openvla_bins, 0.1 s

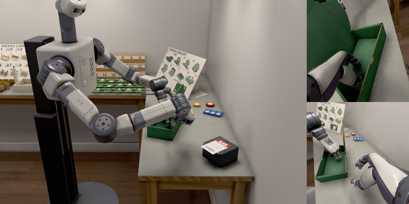R 117 98 1407, -33 64 69, 76 -25 60, 44, tips 15 17 125, 24 76 125, 6 76 125, -10 40 67, -21 39 59. L 69 118 1649, 3 88 47, -51 -40 76, 30, tips 15 -24 124, 23 -68 125, 6 -69 125, -10 -40 66, -22 -39 60. Base. Camera 1594, 0 -91 -40

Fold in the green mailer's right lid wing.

128 124 136 130 131 126 117 128 128 128 128 128 128 128 128 128 128 128 128 128 128 128 128 129 128 128 128 128 92 128 128 128 128 128 128 128 128 128 128 128 128 128 128 128 128 128 128
